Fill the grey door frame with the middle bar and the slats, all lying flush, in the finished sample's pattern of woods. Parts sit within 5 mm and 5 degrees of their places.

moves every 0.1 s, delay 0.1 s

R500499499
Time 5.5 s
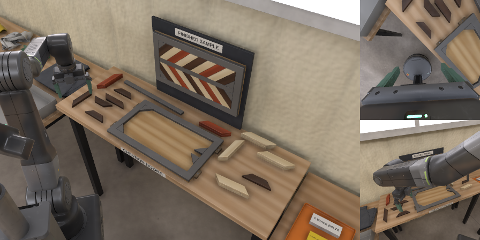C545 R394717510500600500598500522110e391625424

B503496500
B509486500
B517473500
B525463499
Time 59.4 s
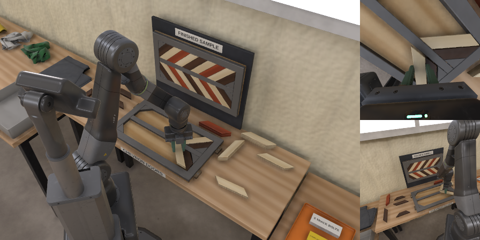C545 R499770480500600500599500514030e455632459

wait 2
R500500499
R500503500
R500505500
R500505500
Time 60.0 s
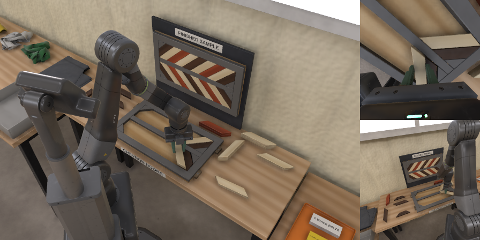C545 R500770480500600500599500514030e456633459

R500504499
R501503498
R502502498
R501502498
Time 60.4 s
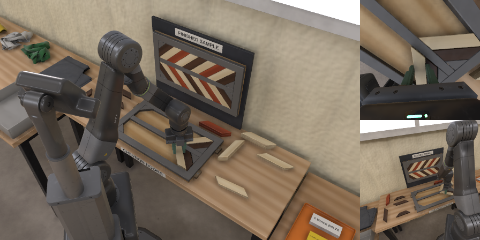C545 R500773479500600500599500514030e458634461

R500502499500500499510
R499501499500500499509
R499499500500500500500
hold
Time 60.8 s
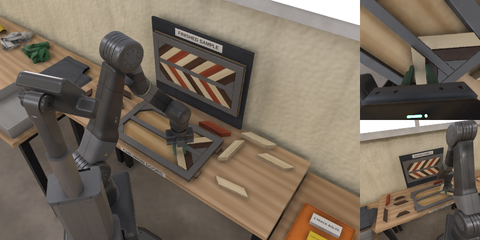C545 R501773479500600500599500514034e458634461

hold
R499500499
hold
hold
R499499500
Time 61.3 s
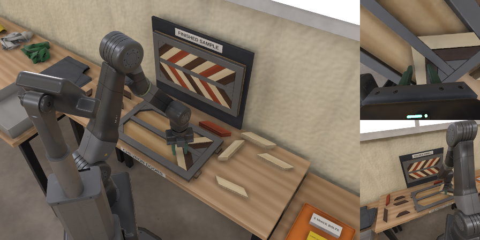C545 R501773479500600500599500514039e458634461

R499494500
R500488500
R504480504500497499500
R510475511500494499500
R518479520501489498500
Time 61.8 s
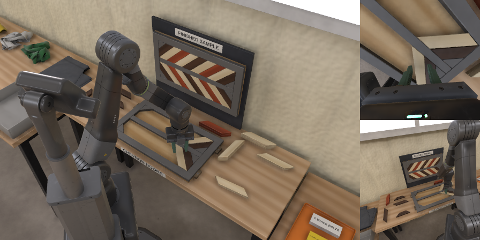C545 R501769480501600500599499516039e455632458

R526486528501484497500
R529494532501482497500
R530498533501482497500
R530500532501482497500
